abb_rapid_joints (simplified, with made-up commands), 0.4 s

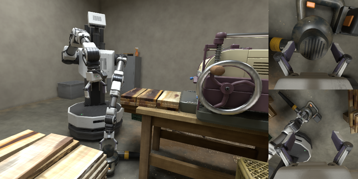R joints 116 -13 54 13 -63 -19, 690 -96 549, -5 10 -99, 41 -91 -11, 96. L joints 67 -21 42 -22 -16 22, 561 0 114, 17 -10 -98, -30 -95 5, 96. Torso joints 250. Camera 1441 -204 728, -90 40 -19, 40 92 4
T_ROB_R: MoveAbsJ [115.9,-13.0,54.4,12.9,-62.8,-18.7], v10, fine, tool0;
T_ROB_R: g_MoveTo 96.0;
T_ROB_L: MoveAbsJ [66.5,-21.1,41.5,-22.0,-16.2,22.2], v10, fine, tool0;
T_ROB_L: g_MoveTo 96.0;
Set_torso [249.6];

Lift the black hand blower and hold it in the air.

T_ROB_R: MoveAbsJ [115.8,-13.0,54.3,12.9,-62.8,-18.7], v10, fine, tool0;
T_ROB_L: MoveAbsJ [59.3,-20.9,32.0,-36.5,-18.2,34.0], v150, fine, tool0;
